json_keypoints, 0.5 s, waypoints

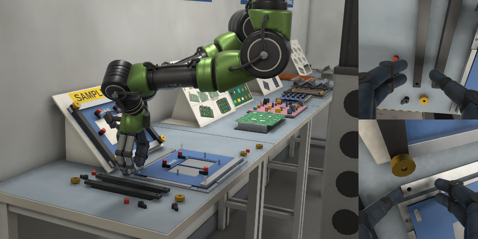R 494 71 22, 11 -27 -96, -16 -95 25, 47, tips 0 -32 146, 12 31 147, -12 32 147. L 398 215 81, 1 0 -100, 1 -100 0, 31, tips 0 24 145, 12 -23 146, -12 -23 146. Base. Camera -227 1228 468, 43 -88 -22, -89 -45 3
{"right": {"points": [480.6, 104.2, 137.0, 499.6, 103.2, 13.9, 489.0, 39.7, 30.8], "thumb": [0.0, -32.3, 145.6], "index": [11.5, 31.3, 146.7], "middle": [-11.5, 31.5, 147.0]}, "left": {"points": [397.4, 215.4, 201.4, 398.4, 189.9, 81.4, 397.7, 240.5, 81.3], "thumb": [0.0, 24.3, 145.1], "index": [11.5, -23.4, 146.4], "middle": [-11.5, -23.5, 146.5]}, "base": [0.0, 0.0, 0.000]}

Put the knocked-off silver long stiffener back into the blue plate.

{"right": {"points": [480.1, 55.6, 136.4, 499.0, 54.6, 13.4, 488.3, -9.1, 30.3], "thumb": [0.0, -32.4, 145.6], "index": [11.5, 31.4, 146.6], "middle": [-11.5, 31.6, 147.0]}, "left": {"points": [397.5, 215.3, 201.3, 398.5, 189.7, 81.4, 397.8, 240.9, 81.3], "thumb": [0.0, 24.6, 145.2], "index": [11.5, -23.8, 146.5], "middle": [-11.5, -23.8, 146.5]}}
